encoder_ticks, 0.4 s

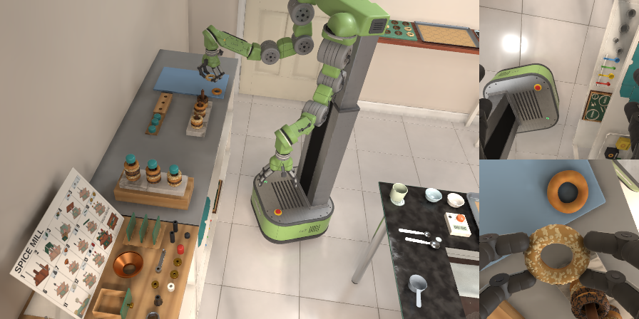R joints 10 -13 69 57 118 149 -21, 492 -271 114, 0 -1 -100, -64 77 0, 42, tips 18 -30 131, 18 27 130, -18 25 130, -18 -29 130. L joints 44 -20 60 71 123 143 -114, 350 457 63, 0 0 -100, 97 -23 0, 126, tips 18 74 147, 18 -74 147, -18 -74 147, -18 74 147. Torso joints 780. Base. Camera 878 1526 1311, -22 -68 -70, -97 25 7
2161,1901,2836,2694,3395,3744,1808,42,18,-30,131,18,27,130,-18,25,130,-18,-29,130,2548,1816,2725,2861,3452,3681,754,126,18,74,147,18,-74,147,-18,-74,147,-18,74,147,780,0,0,2048

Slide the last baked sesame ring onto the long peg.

2036,2045,2779,2622,3372,3778,1907,27,18,-26,130,18,20,128,-18,17,128,-18,-19,127,2549,1816,2726,2861,3452,3681,753,126,18,74,147,18,-74,147,-18,-74,147,-18,74,147,780,0,0,2048
